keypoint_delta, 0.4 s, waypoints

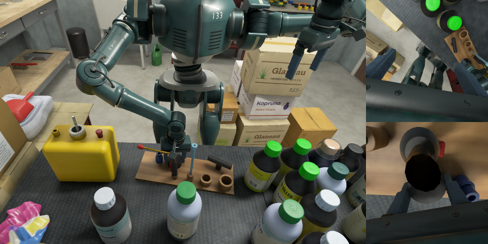R 5 698 549, 0 100 1, -99 0 -14, 59. L 378 293 586, 0 100 -1, -85 0 -53, 110. Base. Camera 731, 4 66 75, 100 -6 0

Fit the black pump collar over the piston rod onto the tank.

R500486500490500499510500501 L500500500 B500500500
